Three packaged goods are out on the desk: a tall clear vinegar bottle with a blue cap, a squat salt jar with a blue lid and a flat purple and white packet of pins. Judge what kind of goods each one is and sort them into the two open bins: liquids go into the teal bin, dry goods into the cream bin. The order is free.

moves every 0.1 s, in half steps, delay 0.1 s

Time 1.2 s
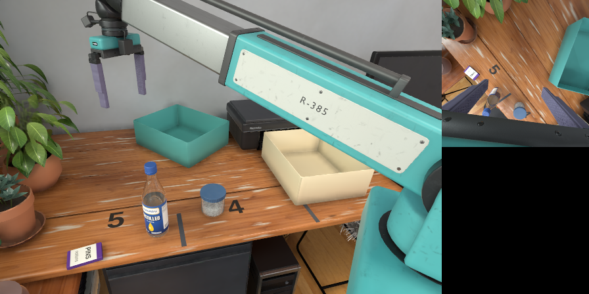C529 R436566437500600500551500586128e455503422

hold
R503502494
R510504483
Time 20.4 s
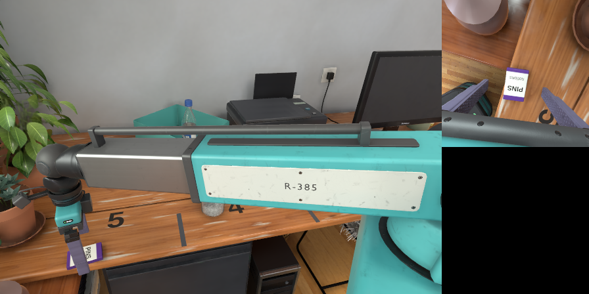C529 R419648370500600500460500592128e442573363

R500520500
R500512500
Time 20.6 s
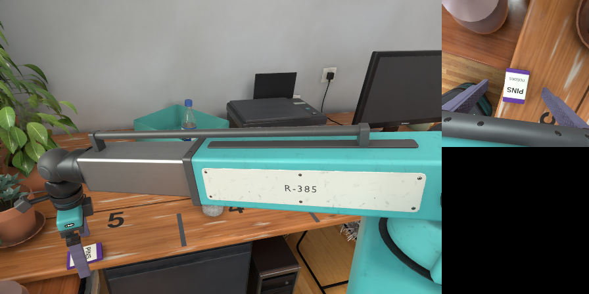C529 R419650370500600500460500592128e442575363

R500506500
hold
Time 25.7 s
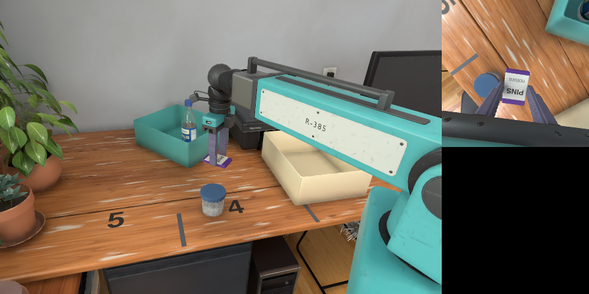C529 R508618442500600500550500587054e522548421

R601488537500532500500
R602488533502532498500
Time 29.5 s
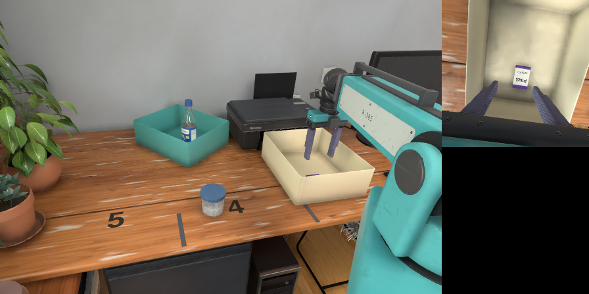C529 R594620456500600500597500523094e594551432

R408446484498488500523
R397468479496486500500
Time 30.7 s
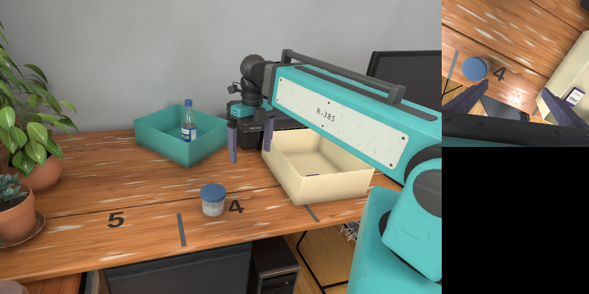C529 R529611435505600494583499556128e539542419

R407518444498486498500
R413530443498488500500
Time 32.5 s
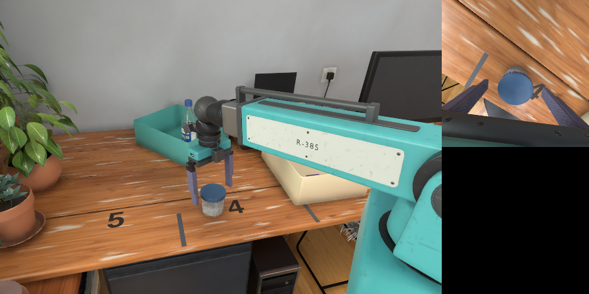C529 R502637418507599492574500567128e513563405

R500514500
R500506500
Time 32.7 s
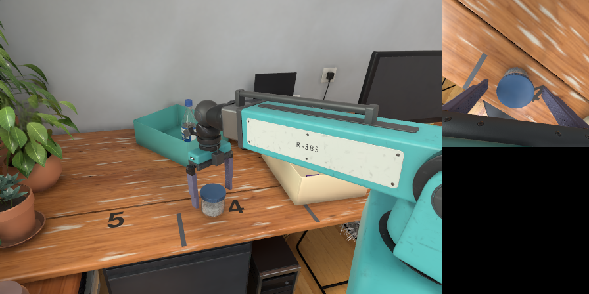C529 R502639418507599492574500567128e513565405

hold
hold
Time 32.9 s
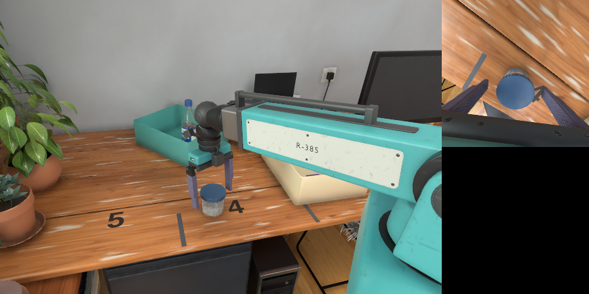C529 R502639418507599492574500567128e513566405

R500500500500500500460
R500500500500500500460
R500500500500500500460
hold
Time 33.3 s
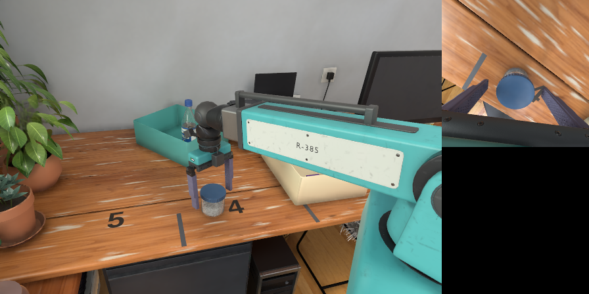C529 R502640418507599492574500567128e513566405

R500500500500500500466
hold
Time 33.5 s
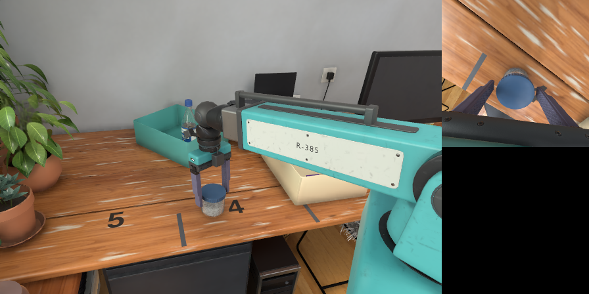C529 R502640418507599492574500567090e513566405

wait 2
R500498500500500500494
R500490500
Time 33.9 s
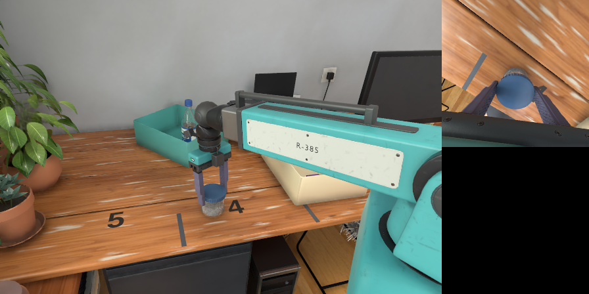C529 R502640418507599492574500567082e513566405

R500478500
R500456500
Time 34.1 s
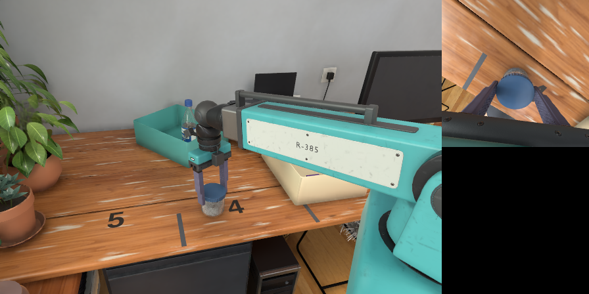C529 R502638418507599492574500567082e513565405

R502436504
R513424513500502500500
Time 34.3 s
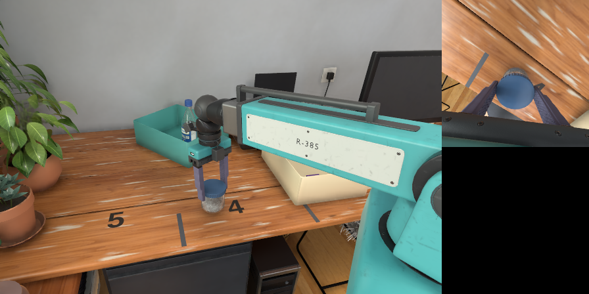C529 R502633418507599492574500567082e514562405

R524426520500504500500
R526446519500504500500
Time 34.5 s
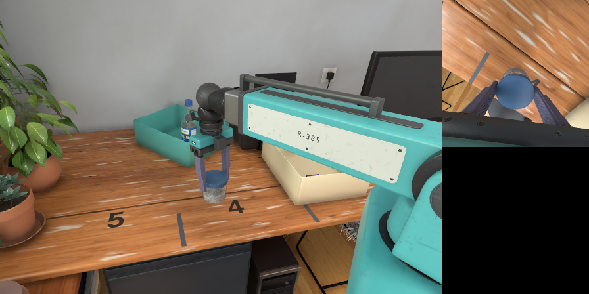C529 R504625419507599492575500566082e515555406

R520468514
R509486507
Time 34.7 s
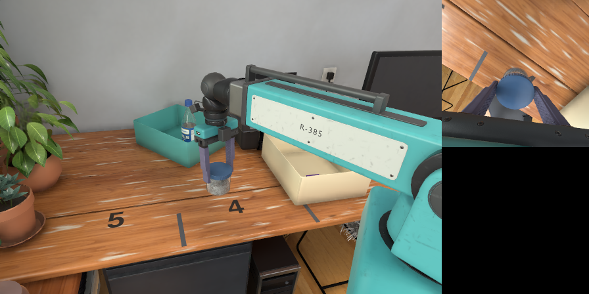C529 R507620421507599492576500565082e517550407

R502494502
R500498500
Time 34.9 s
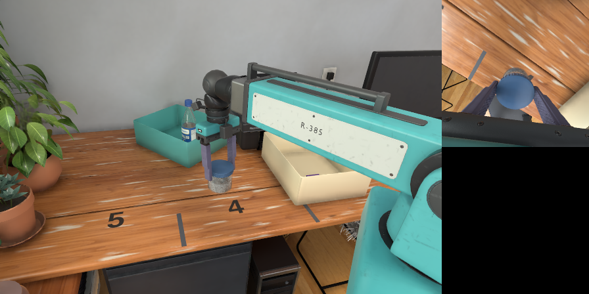C529 R507619422507599492576500565082e518549408

hold
R502498502
R509490507500502500500
R518480514500504500500
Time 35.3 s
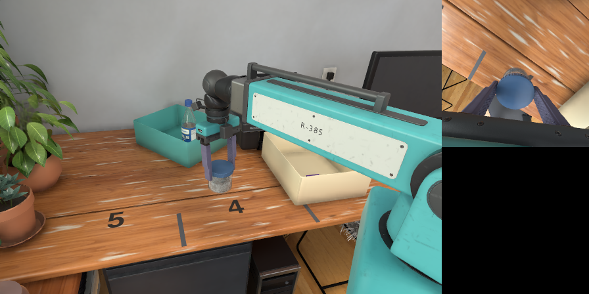C529 R507619422507599492576500565082e518549408

R537468530500508500500
R555460544500512500500
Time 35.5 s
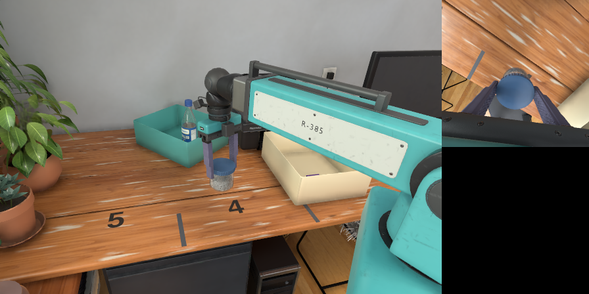C529 R509618423507599492576500565082e520547409

R568458555500514500500
R575458560500516500500
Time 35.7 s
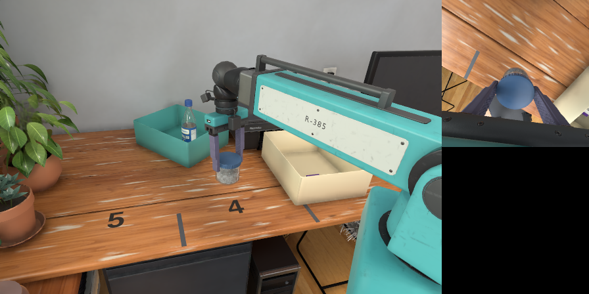C529 R515613428506599492579500561082e525544414

R579464564500518498500
R579468564502520498500
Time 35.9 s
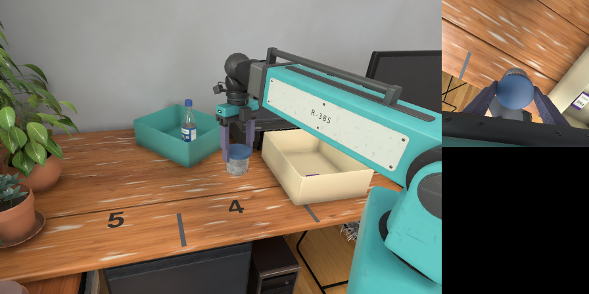C529 R523609435505599491583501556082e532540419

R579472564502522498500
R581474564500524500500
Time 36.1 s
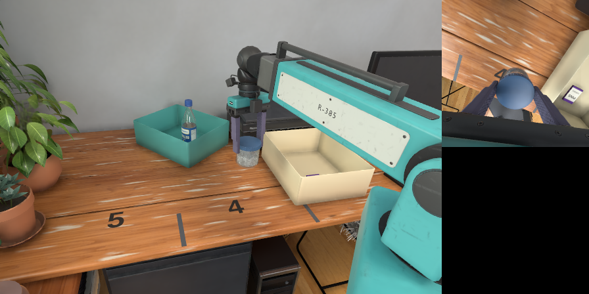C529 R532606442505599491587500550082e539538426

R582476566500524500500
R582480568500524498500
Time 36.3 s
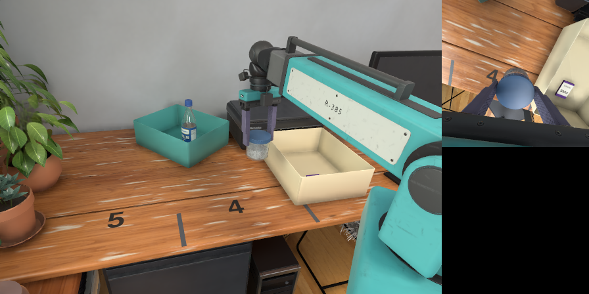C529 R540603448504599490591501542082e547535432

R582482566502524498500
R582486566502524500500
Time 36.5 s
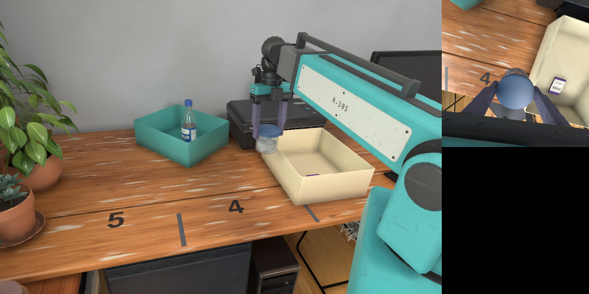C529 R547601454503599490593501536082e554534439

R582490566500524500500
R582496568500522498500
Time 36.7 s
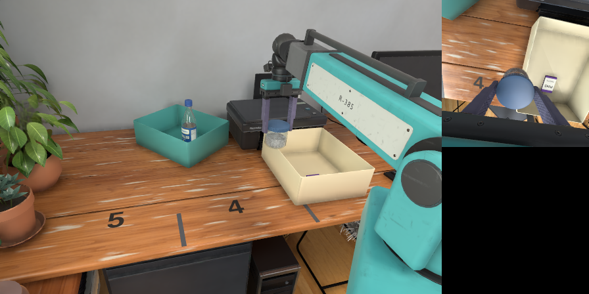C529 R558599463502599490597501525082e562532446

R582504568502520498500
R582514566502520498500
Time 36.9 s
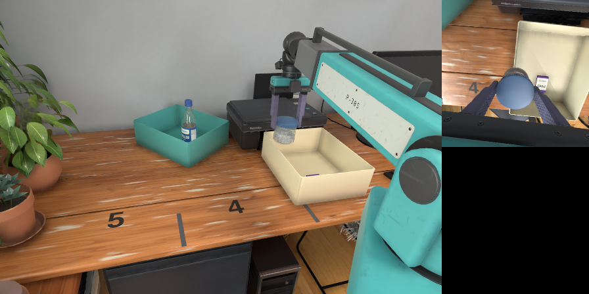C529 R567599470501599489599501516082e570532453

R579526562500518500500
R575542560500514500500
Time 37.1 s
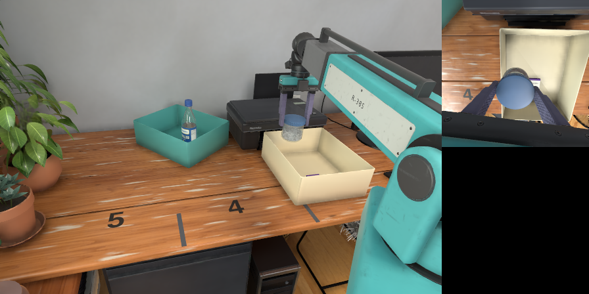C529 R576601477501599489600500509082e577533460

R564560553502512500500
R553574543502508498500
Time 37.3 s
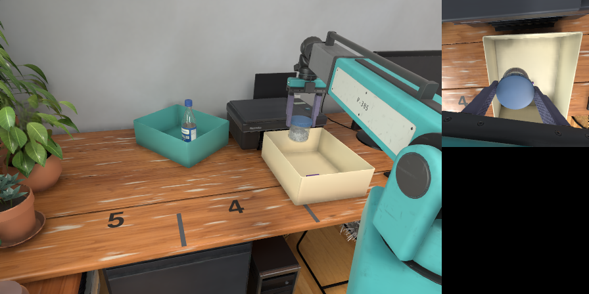C529 R584605484500599489600501503082e585537467

R535584528500504498500
R522588518500502500500
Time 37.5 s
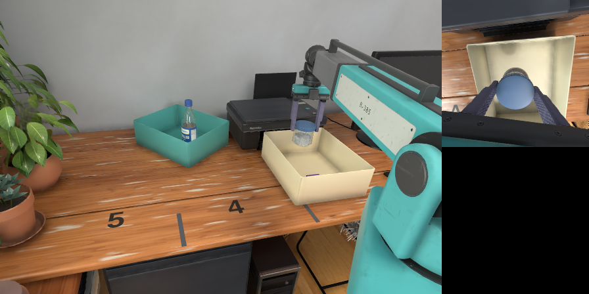C529 R590613489500599489600500499082e590544471

R509580509
R504568502
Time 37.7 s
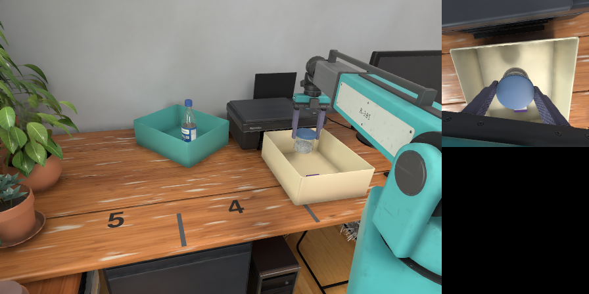C529 R593623491500599489600500499082e592553474

R500554500
R500542500
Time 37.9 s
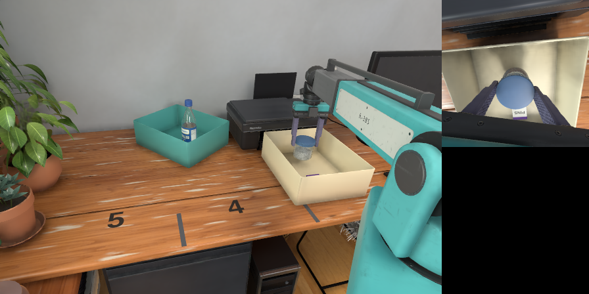C529 R593631491500599489600500499082e593559474

R500528500
R500516500500502500528
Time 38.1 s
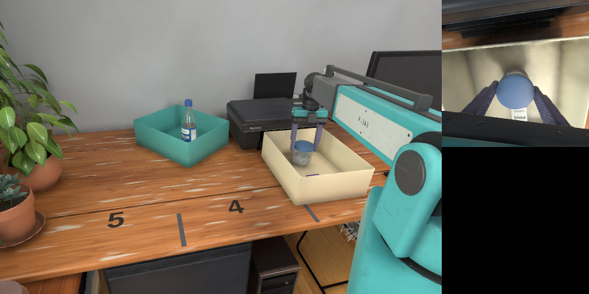C529 R593636491500599489600500499082e593564474

R500506498
hold
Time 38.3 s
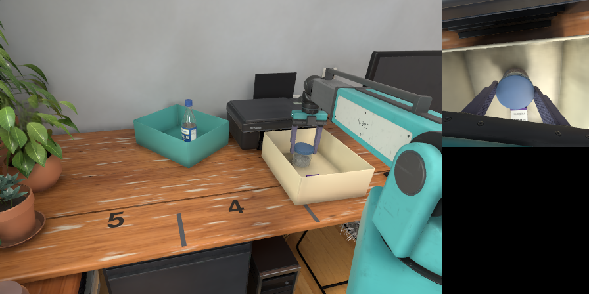C529 R593638491500599489600500498082e593566474

hold
hold
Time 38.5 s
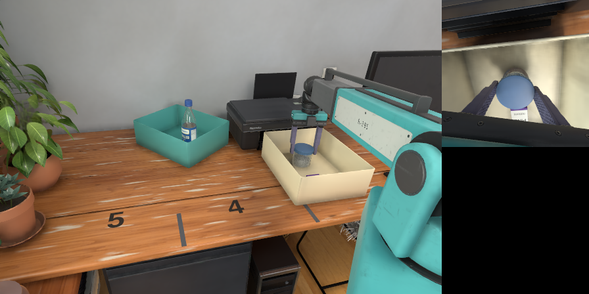C529 R593639491500599490600500498088e593566474

hold
hold
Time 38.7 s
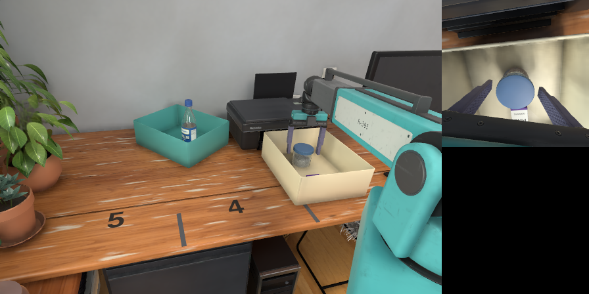C529 R593638491500599489600500498110e593566474

hold
R500490500
R500476500500500500518
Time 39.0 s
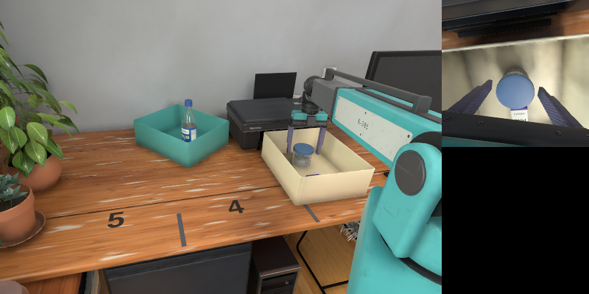C529 R593638491500599489600500498110e593566474

R500454500
R498434500
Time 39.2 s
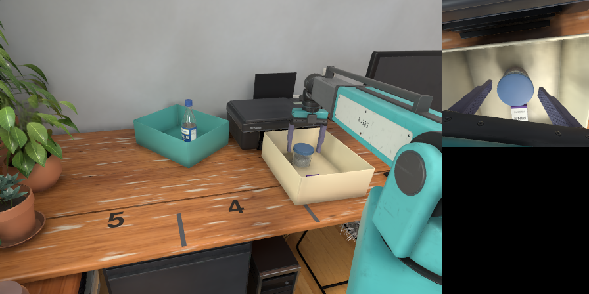C529 R593635491500599489600500498110e593564474

R498416500
R500406500
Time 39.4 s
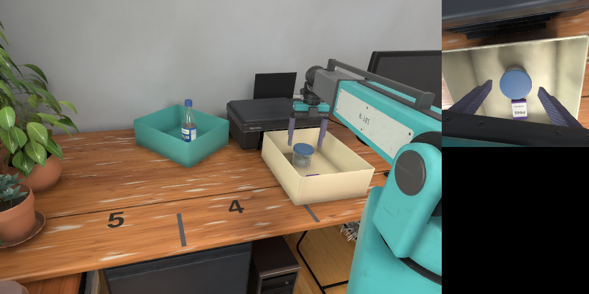C529 R593629491500599490600500498110e593558473

R500404500
R500406500
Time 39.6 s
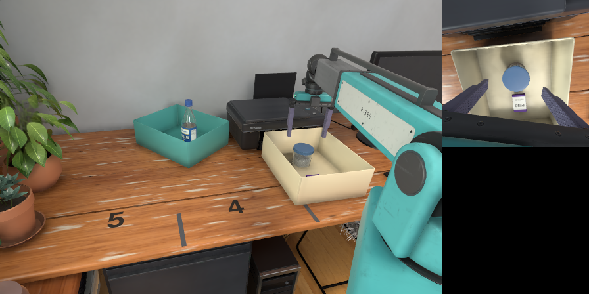C529 R593617491500599490600500498128e593549473

R500418500
R500434500
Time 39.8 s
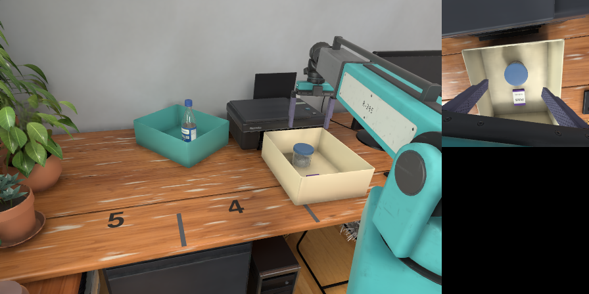C529 R593607491500599490600500498128e593540473

R500454500
R500472500
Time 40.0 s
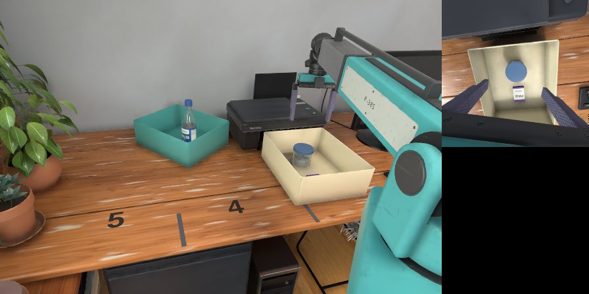C529 R593600491500599490600500498128e593534473

R500488500
hold
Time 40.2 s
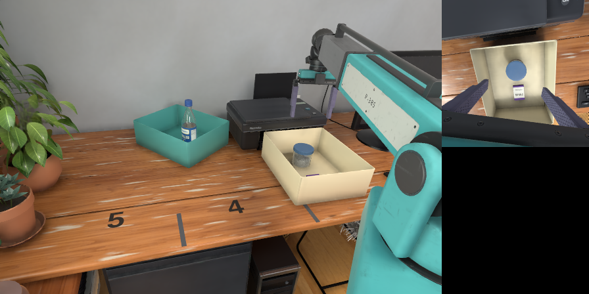C529 R593598491500599490600500498128e593531474

hold
hold
